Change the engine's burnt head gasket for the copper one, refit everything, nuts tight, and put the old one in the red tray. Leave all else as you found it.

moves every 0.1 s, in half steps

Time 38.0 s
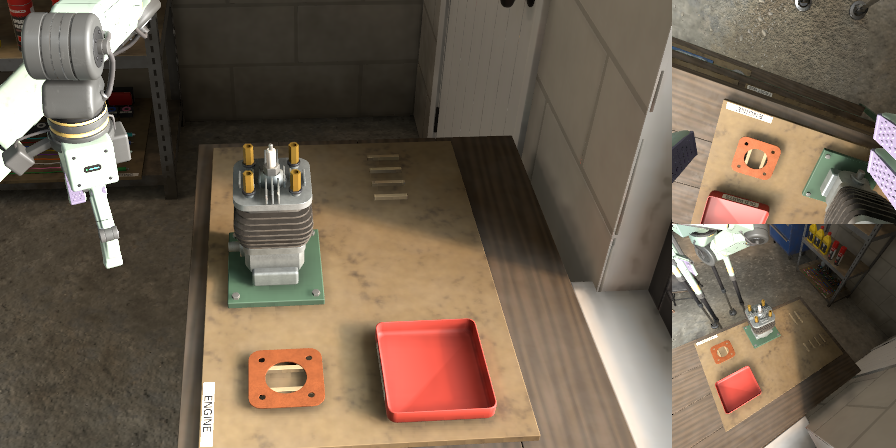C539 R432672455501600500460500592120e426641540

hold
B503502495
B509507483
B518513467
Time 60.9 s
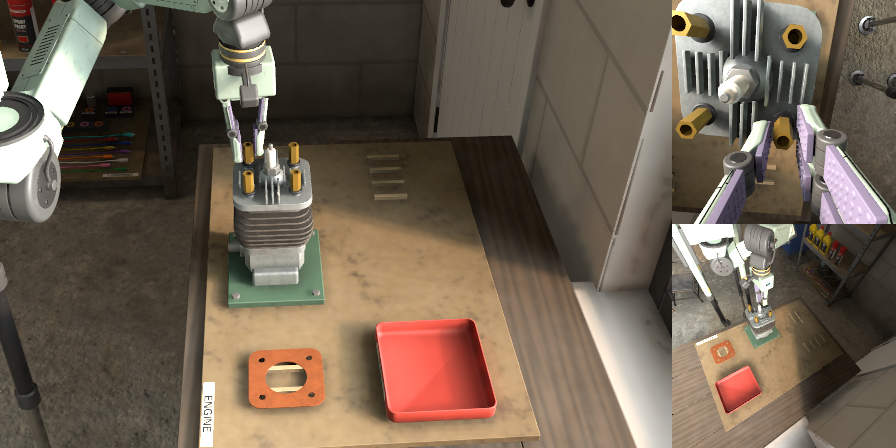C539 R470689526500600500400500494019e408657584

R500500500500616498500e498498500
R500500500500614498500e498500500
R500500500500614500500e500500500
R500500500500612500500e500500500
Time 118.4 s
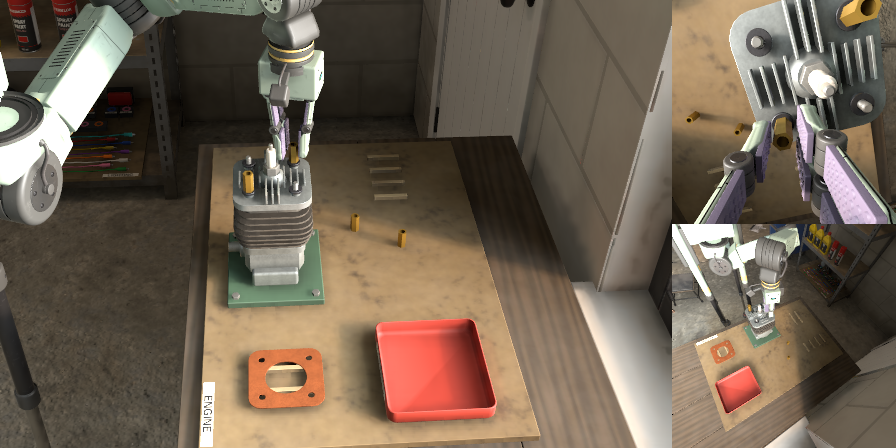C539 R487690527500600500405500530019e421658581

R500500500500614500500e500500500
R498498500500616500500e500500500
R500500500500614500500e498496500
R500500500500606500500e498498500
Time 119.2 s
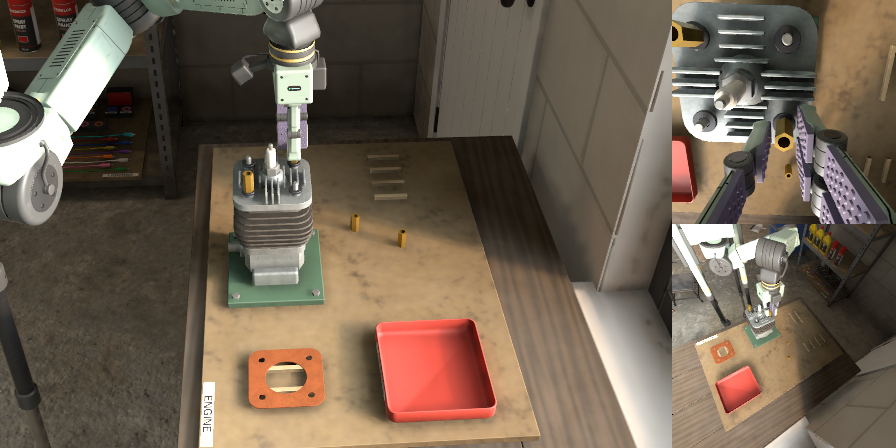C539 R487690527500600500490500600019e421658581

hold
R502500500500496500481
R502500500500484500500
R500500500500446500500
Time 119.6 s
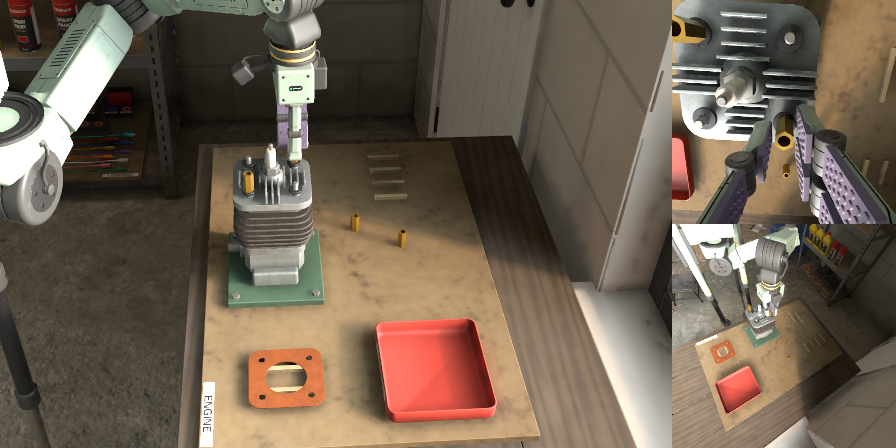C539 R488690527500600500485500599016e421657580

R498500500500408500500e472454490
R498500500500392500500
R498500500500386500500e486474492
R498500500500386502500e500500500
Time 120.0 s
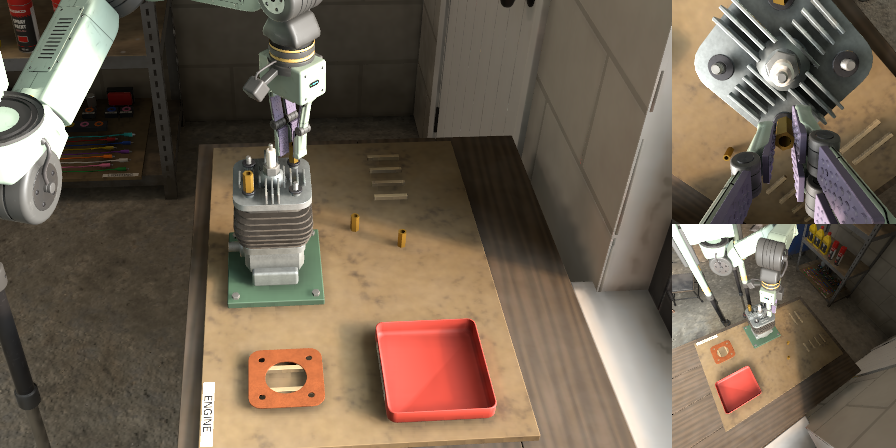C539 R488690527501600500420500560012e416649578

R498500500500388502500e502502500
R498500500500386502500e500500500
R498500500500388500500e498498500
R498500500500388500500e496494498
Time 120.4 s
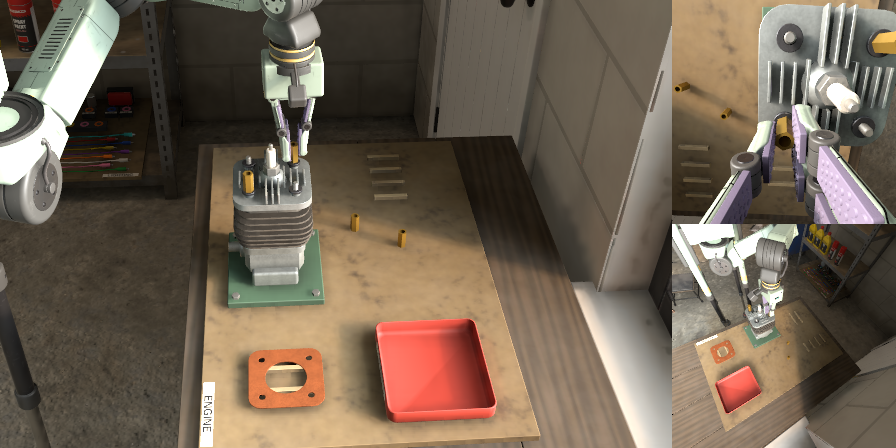C539 R488690527500600500401500488012e416649578

R498500498498388502500e500498498
R500500498498384502500e504506502
R500500498500386502500e502500500
R500500498500386500500e500498500
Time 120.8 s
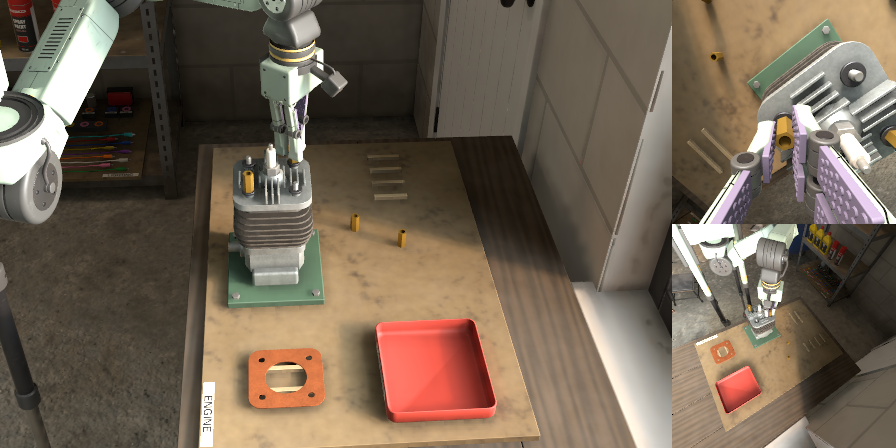C539 R488690527500600500454500411012e416649578

R500500498500388500500e502506502
R500500498500386500500e502506502
R500500498500386500500e500500500
R500500498498386502500e502500500
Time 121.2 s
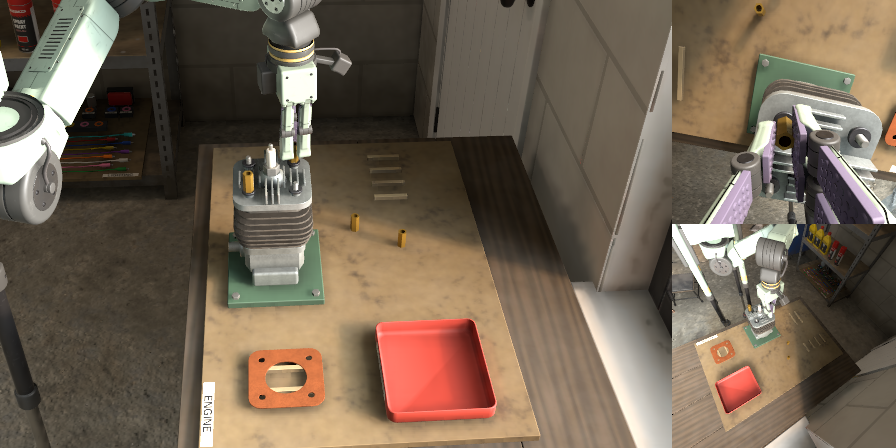C539 R487690527500600500538500407012e416649578

R500500498498388502500e504506502
R500498498500386500500e498494498
R500498500500384500500e498496498
R502498500500388500500e500498498
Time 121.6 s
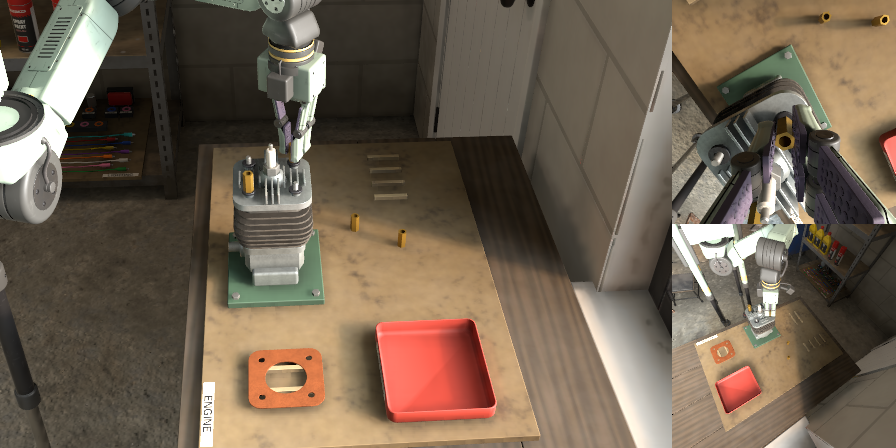C539 R487690527500600500595500468012e415649578

R502498500500386502500e498492496
R502498500500386502500e494488496
R500498500500392500500e494490496
R500498500500434500500
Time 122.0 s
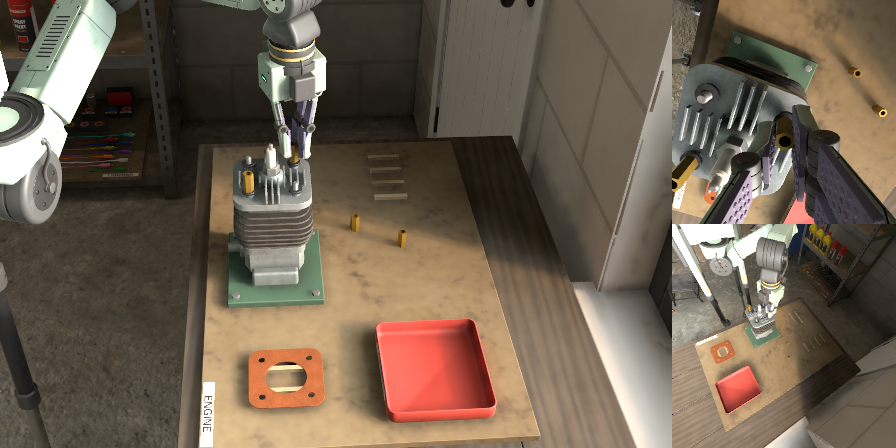C539 R487690527500600500591500542012e414647578

R500500500500478500500
hold
hold
R500500500500504500510
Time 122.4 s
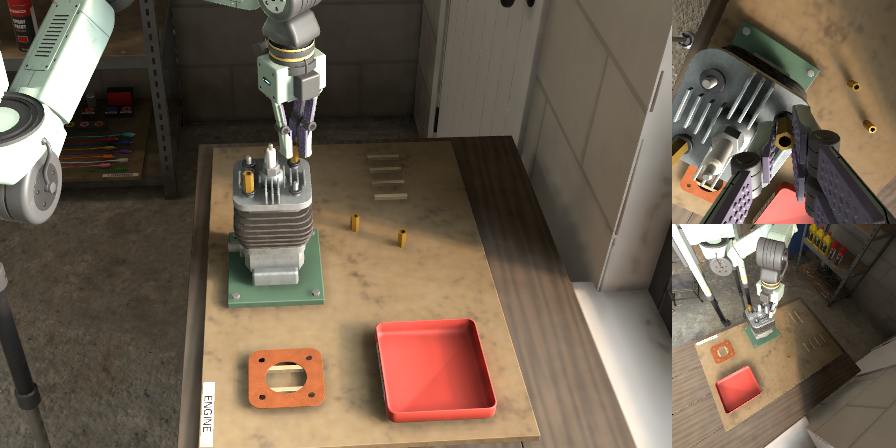C539 R487690527500600500582500558012e414646577

R500500500500514500507
R500500500500554500500
R500500500500594500500
R502500500500610500500e532556516
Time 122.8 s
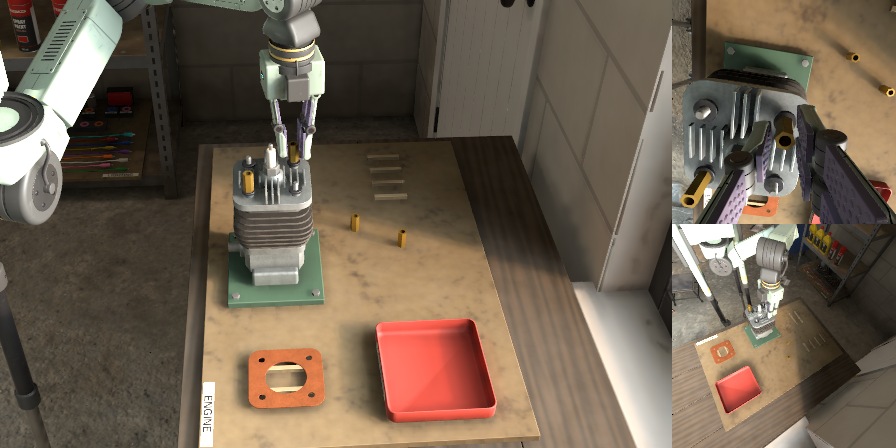C539 R487689527500600500598500522019e417651579

R500500500500612498500e526546512
R500500500500614498500e512522506
R500500500500614500500e502502500
R500500500502616500500e502500498
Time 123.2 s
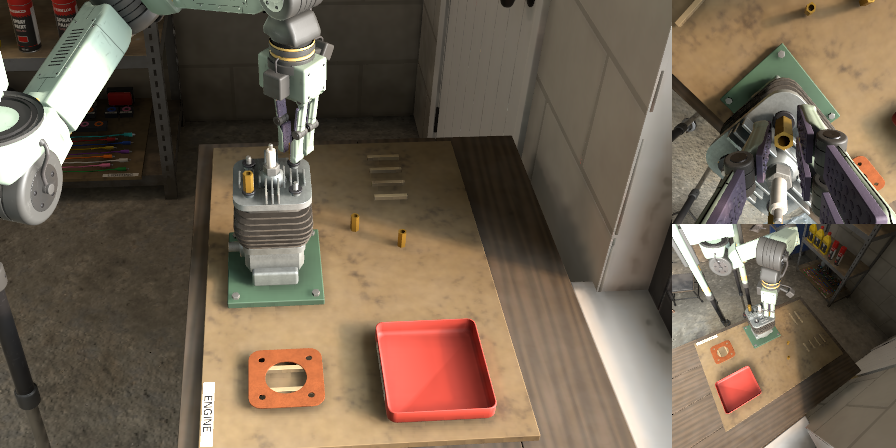C539 R488689527500600499580500440019e420657581

R500500500500614498500e498498500
R500500500500612498500e498498500
R500500500500614500500e502502500
R500500500500612500500e498496500
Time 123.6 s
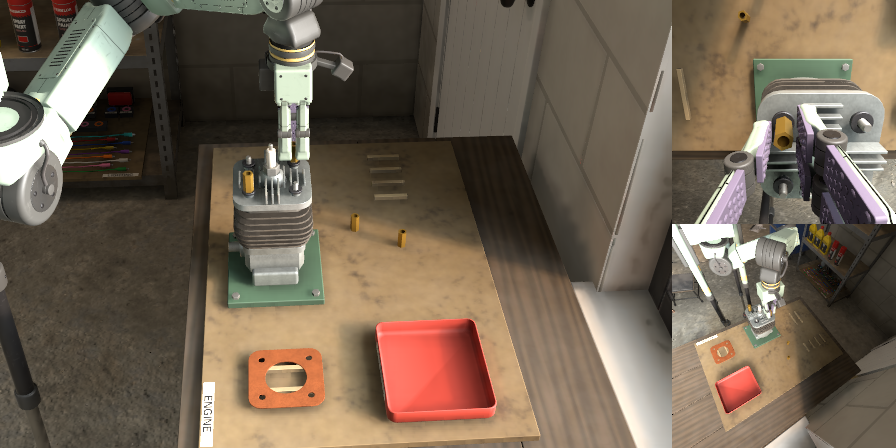C539 R488689527500600500496500400019e421657581

R500500500500614498500e500500500
R498500500500614498500e502504500
R500500500500612500500e498494498
R500500500500612500500e502500500
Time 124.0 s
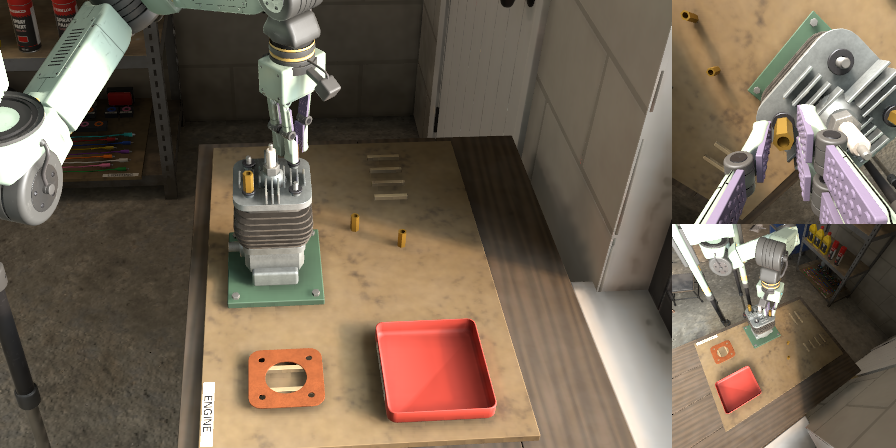C539 R487689527500600500429500430019e420657581

R500500500500616500500e502502500
R500500500500612498500e496494498
R500500500500612498500e500504502
R500500500500614500500e502502500
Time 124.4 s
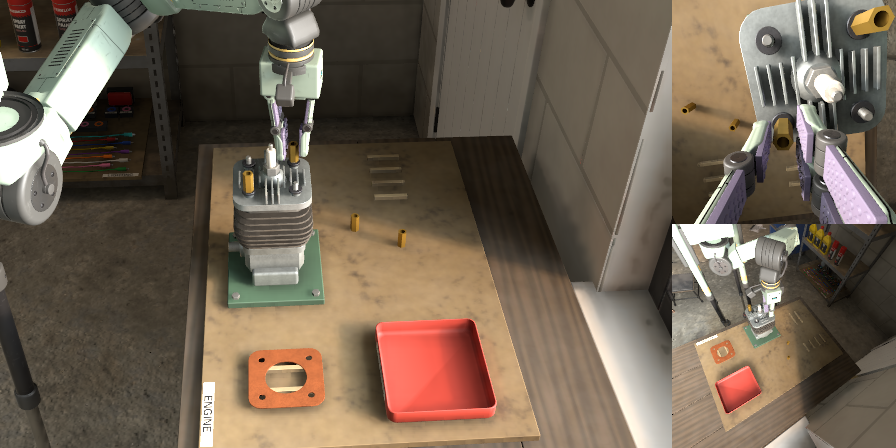C539 R487689527501600500400501510019e420657581

R502500500500614500500e498494498
R500500500500616500500e502502500
R498500500500612500500e500500500
R500500500500612498500e496496500
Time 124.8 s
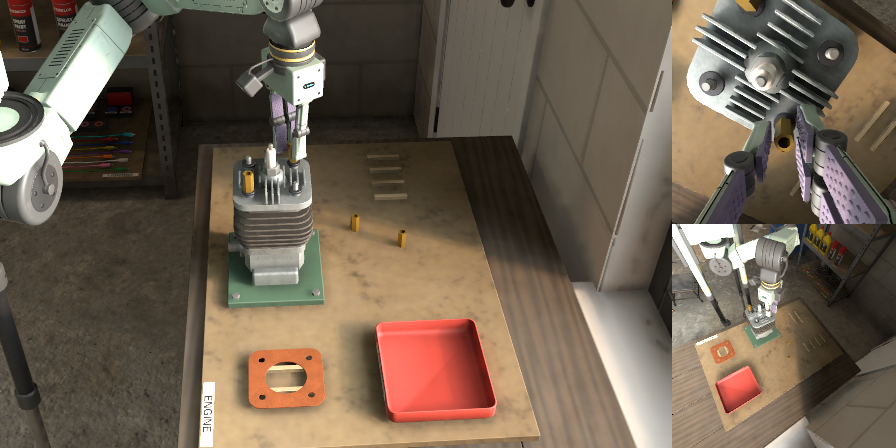C539 R487690527500600500452500588019e420657581

R500500500500604498500e498498500
R500500500500564500500
hold
R500500500500504500500
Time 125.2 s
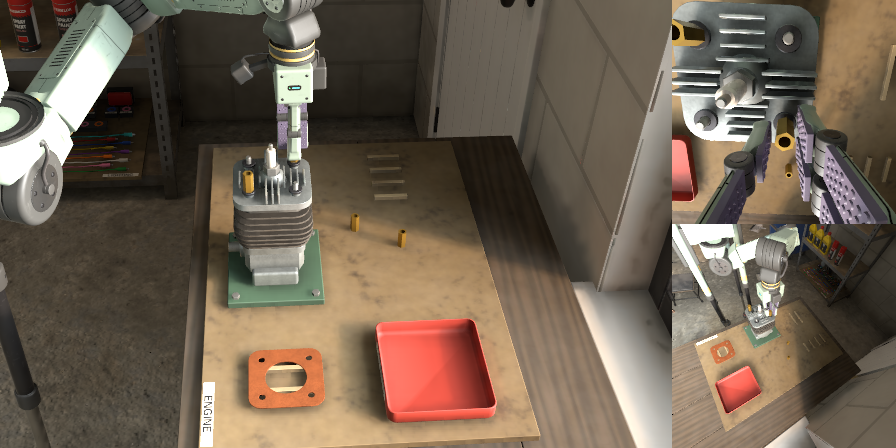C539 R487689527500600500490500600019e421658581

hold
hold
R502500502500494500481
R500500502500484500500
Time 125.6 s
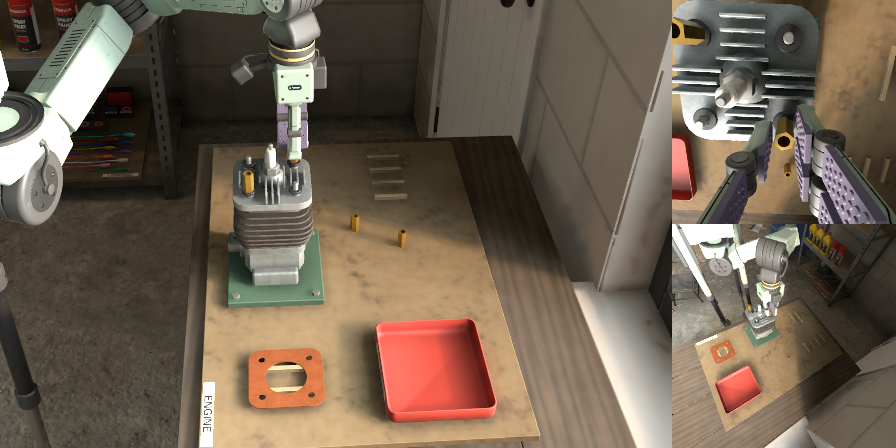C539 R488689527500600500487500599015e420658581

R500500500500446500500e484472494
R500498502500408502500
R500498502500390502500
R498498502500386502500e484472492
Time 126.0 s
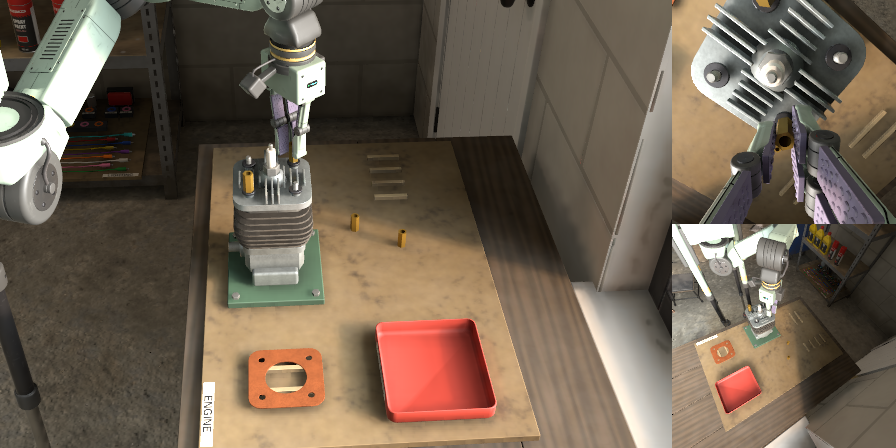C539 R488689527500600500435500576012e416650579

R498498500502386500500e498496498
R498498500502386502500e500498500
R498498500500386502500e500496498
R498498500500386502500e502504502
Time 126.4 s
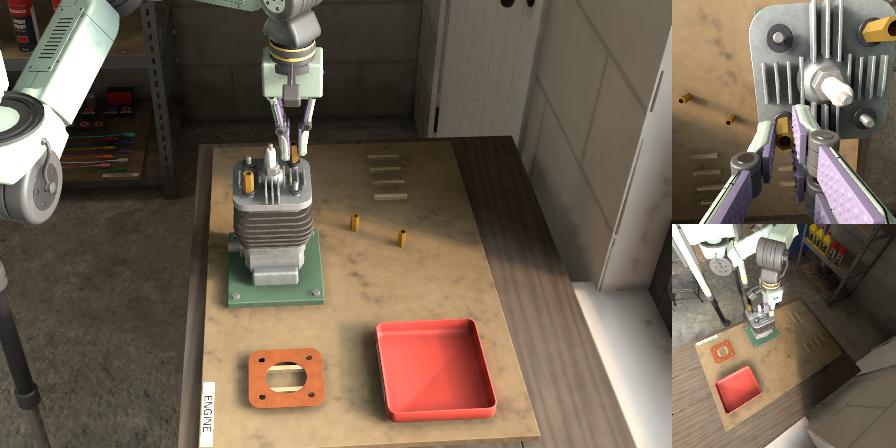C539 R488689527500600500400500500012e416649578

R498498500500386502500e502504502
R498498500500384502500e498494498
R498498500500386500500e498496498
R498498500500388500500e498496498
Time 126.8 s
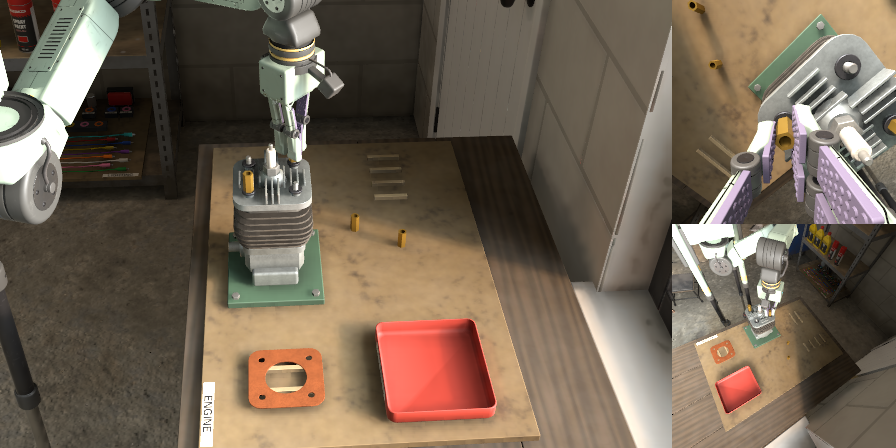C539 R488689527500600500444500417012e415649578

R500498498500386502500e500496498
R500498498500388502500e504502500
R500498498500388500500e502502500
R500498498500388500500e498496498
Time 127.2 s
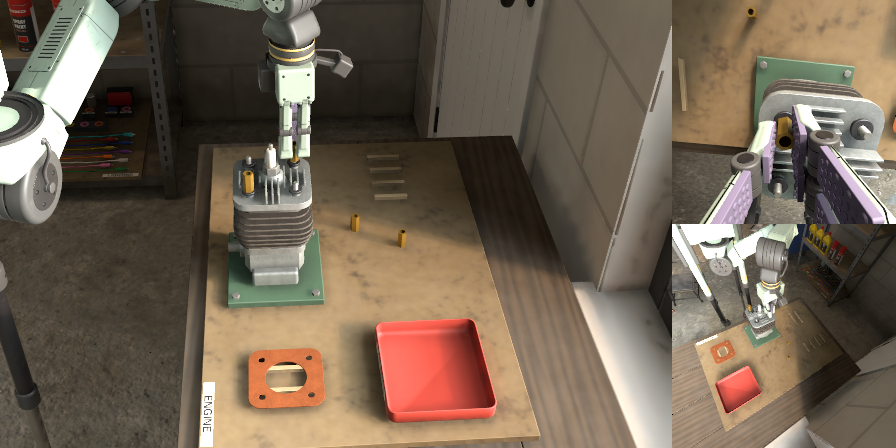C539 R487689527500600500516500401012e416649578

R500498500500386500500e502502500
R500498500500388500500e504506502
R502498500500388500500e500498500
R502498500500386500500e500498498
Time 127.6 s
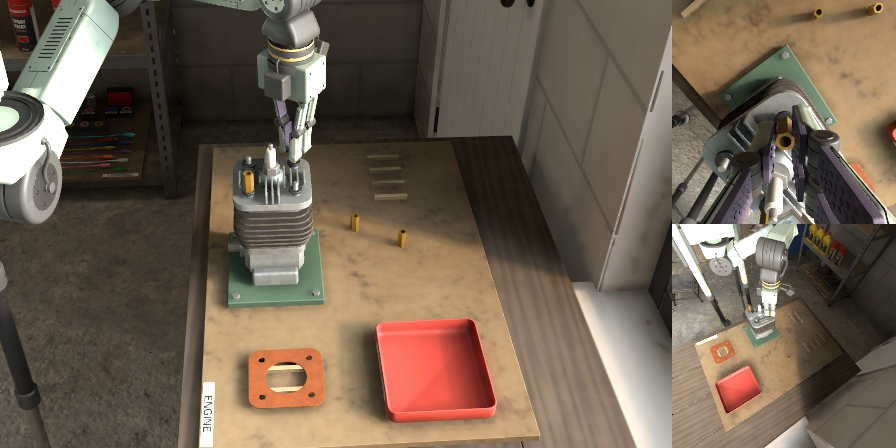C539 R487689527500600500591500458012e416649578

R502498500500384500500e502502500
R502498500500386500500e496490496
R502498500500386500500e492480492
R502498500500392500500e492484494
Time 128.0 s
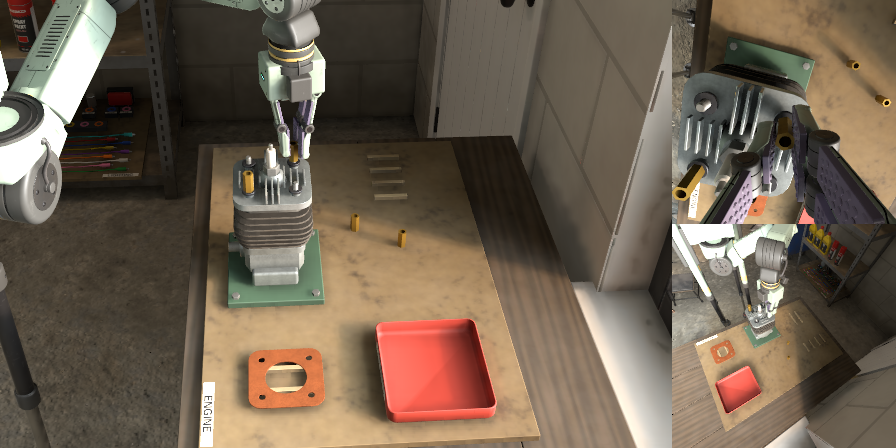C539 R487689527500600500591500541012e415647578

R502498502500432500500
R502498502500476500500
hold
hold
R500498502500504500510
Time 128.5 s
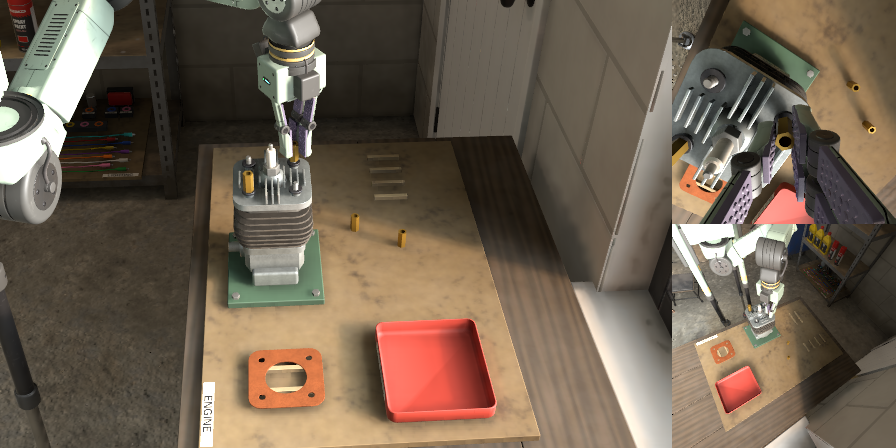C539 R487689527500600500581500558012e414645577

R500498502500516500507
R500498502500554500500
R500500500500594500500e526548516
R502502500500610500500
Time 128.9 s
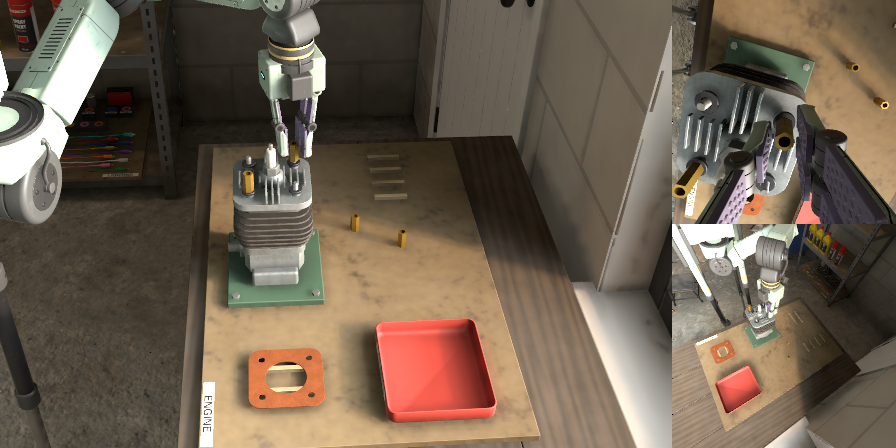C539 R487689527500600500597500523019e417651579

R502502500500614500500
R500500500500612500500e512522506
R498500500500612500500e500500500
R498500500500614500500e500500500
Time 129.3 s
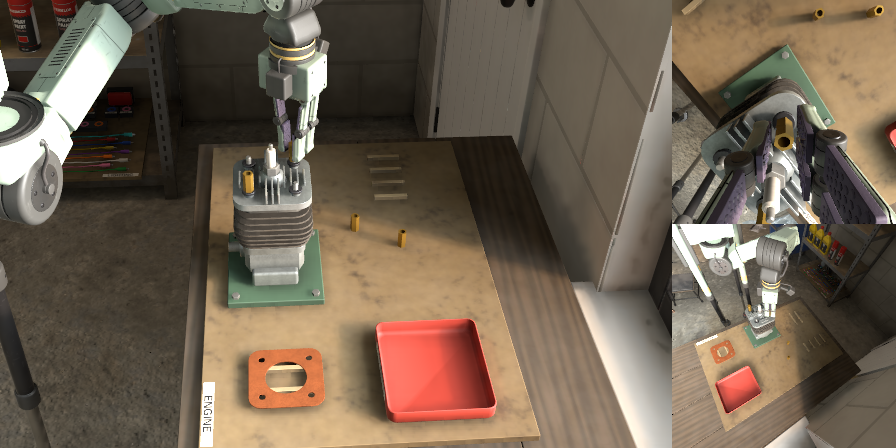C539 R487689527500600500581500441019e420657580

R500500500500616500500e498498500
R502500500500614498500e500498500
R500500500500612498500e500504502
R500500500500614500500e498498500
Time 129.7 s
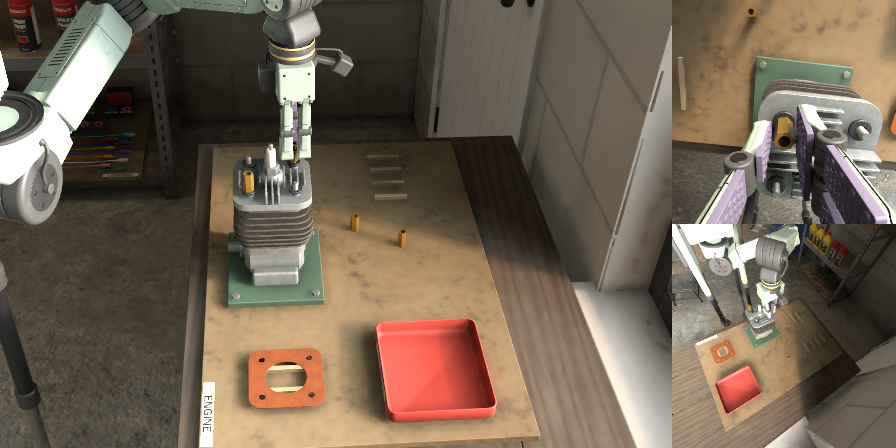C539 R487689527500600500507500400019e420657581

R500500500500614500500e500500500
R500500500500614500500e500500500
R500500500500612500500e496496500
R500500500500614500500e502504500
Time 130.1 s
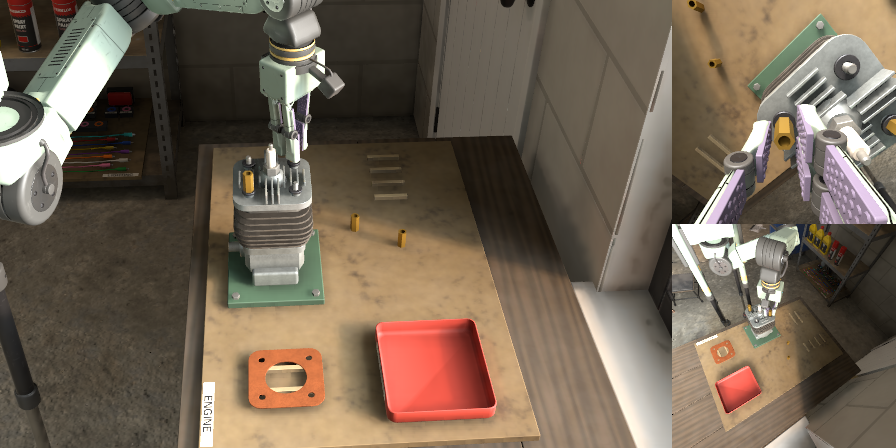C539 R488689527500600500428500430019e420657580

R500500500500614500500e500504502
R500500500498614498500e496496500
R500500500498612498500e498502502
R500500500500614500500e502500500
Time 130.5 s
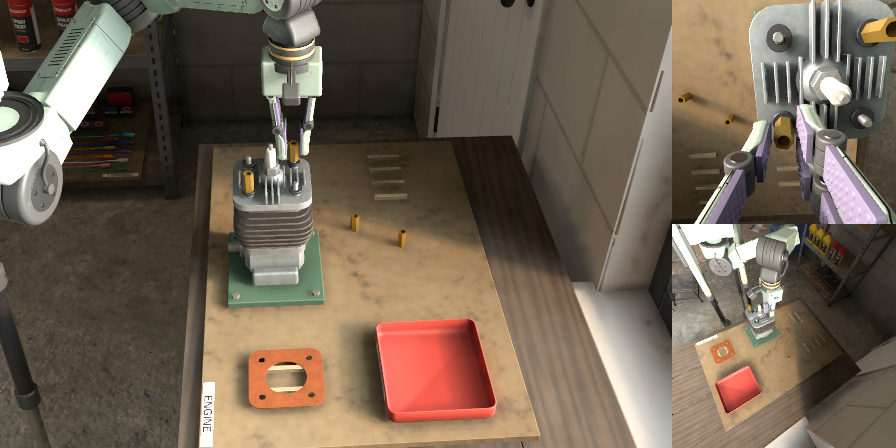C539 R487689527500600500400500510019e420657581

R500500500500612500500e500494498
R500500500500612500500e502502500
R500500500500614498500e498500500
R500500500500614498500e498496498
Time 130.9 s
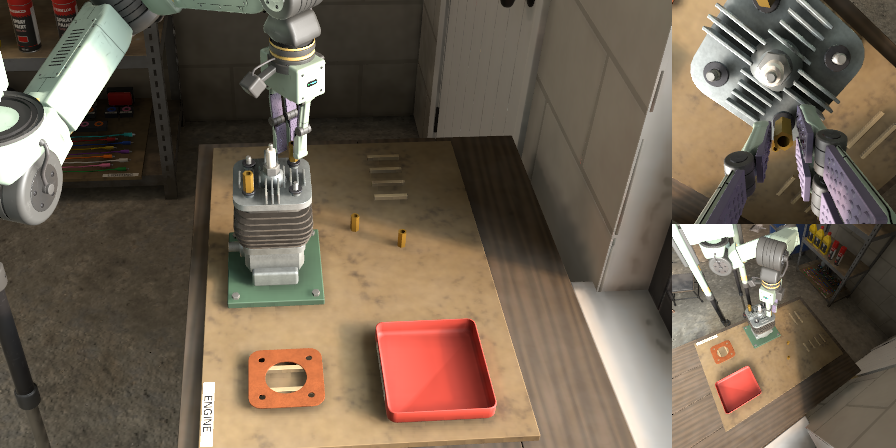C539 R488689527500600500443500582019e420657581

R500500500500606500500e500498500
R500500500500564500500
R500500500500522500500
R500500500500504500500
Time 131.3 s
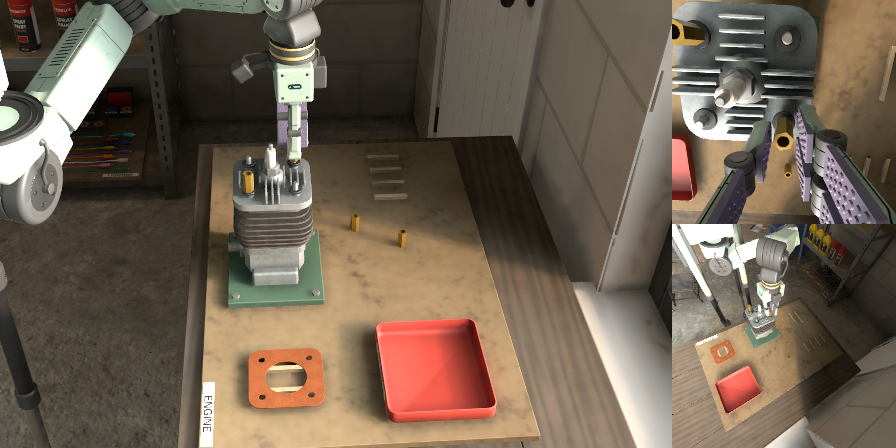C539 R487689527500600500490500599019e421657581

hold
R500500500500500500481
R500500500500496500500
R500500500500484500500
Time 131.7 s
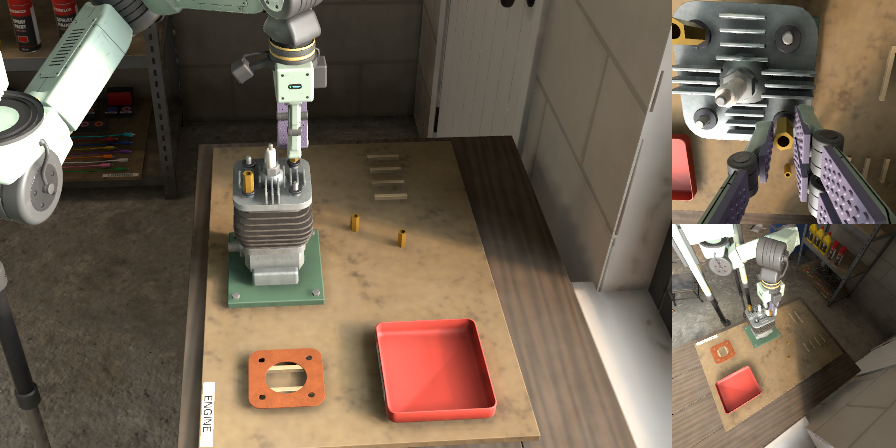C539 R488689527500600500489500599016e421657581

R500500500500446500500
R500500502502406500500e472452488
R500498502500390500500
R498498502500386500500e484474492
